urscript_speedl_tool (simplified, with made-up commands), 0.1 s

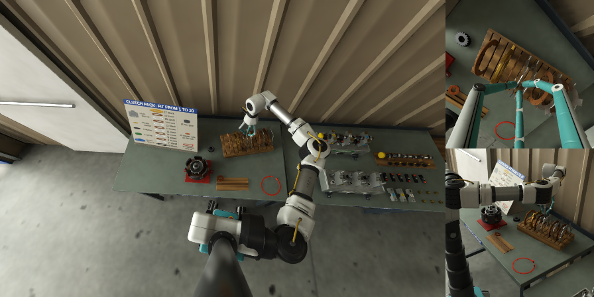R 164 942 556, 0 100 -1, 99 0 17, 15, tips 0 -13 199, 12 7 199, -13 7 199. Base. Camera 1116, 0 91 42, 100 0 0

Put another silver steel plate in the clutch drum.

speedl(in_tool([0.001, -0.002, 0.080, 0.00, 0.00, 0.00]), a=5)
rq_move(241)
set_thumb([0.000, -0.047, 0.028])
set_index([0.049, 0.036, 0.026])
set_middle([-0.051, 0.036, 0.030])
set_base([0.000, 0.000, 0.00])
